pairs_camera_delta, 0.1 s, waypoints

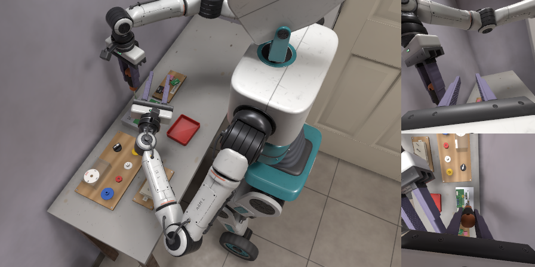R -242 -187 1174, -4 52 86, -79 -54 29, 33. L -140 -191 1144, 11 -87 49, 98 18 11, 46. Base. Camera 1887, -1 -53 -85

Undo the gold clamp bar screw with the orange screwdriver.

R: position x=-1 y=-1 z=-1 rotation rx=-0.8 ry=+14.4 rz=+23.9 grip=-32 | L: position x=+0 y=+0 z=+1 rotation rx=-0.3 ry=+0.1 rz=+0.3
